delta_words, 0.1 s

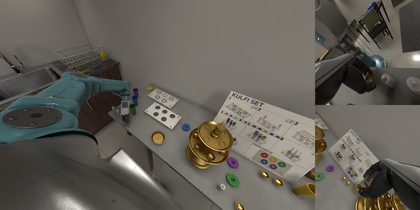R 504 285 -17, 0 100 1, 46 -1 89, 30, tips 15 25 124, 24 70 125, 6 70 125. L -211 587 444, 0 100 1, -10 -1 99, 23, tips 14 -26 124, 24 -63 126, 6 -65 125. Base. Head 39 46. Camera 621, 0 72 70, 100 0 0

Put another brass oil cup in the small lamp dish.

R right 0 open 1t500501499i500500500m500500500 L up 29 ccw 2 close 16t502491498i499505499m500503499 B500500500 E500500
